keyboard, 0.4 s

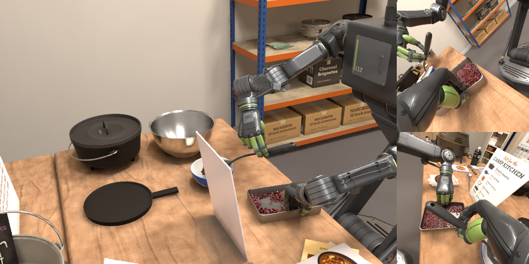R 181 647 1139, 33 94 -10, -27 -1 -96, 14, tips 16 32 124, 24 61 125, 6 60 125, -10 43 56, -22 42 51. L 273 768 984, -4 98 20, 13 20 -97, 0, tips 15 -39 124, 20 -52 125, 4 -52 126, -13 -52 121, -28 -48 109. Camera 1558, -2 45 89, 100 5 0

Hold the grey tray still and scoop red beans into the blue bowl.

R> a15 r30 w4 k3 l12 x14 L> thumb -1 0 0
